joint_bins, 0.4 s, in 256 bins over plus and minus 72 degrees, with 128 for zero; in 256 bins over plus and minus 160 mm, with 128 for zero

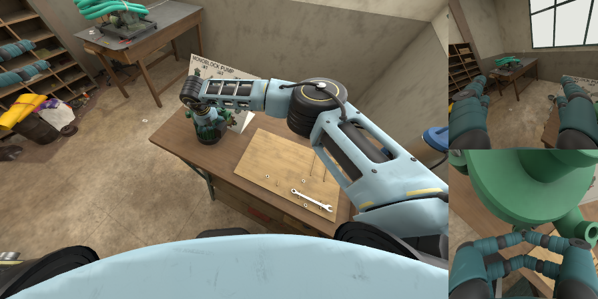R joints 87 0 -101 65 -106 82 -41, 552 18 192, 26 -17 -95, 31 -92 25, 3, tips 19 -9 108, 19 10 110, -19 4 106, -19 -5 106. L joints -8 47 47 137 -128 60 -83, 477 427 527, 100 4 -7, 3 -99 -14, 112, tips 19 66 131, 19 -66 131, -19 -66 131, -19 66 131. Torso joints 770. Base. Camera 122 -2 676, 53 -4 -84, -8 -100 0

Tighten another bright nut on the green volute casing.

127 127 129 127 127 128 146 0 128 128 128 128 128 128 128 128 128 128 128 128 128 128 128 128 128 128 128 255 128 128 128 128 128 128 128 128 128 128 128 128 128 128 128 128
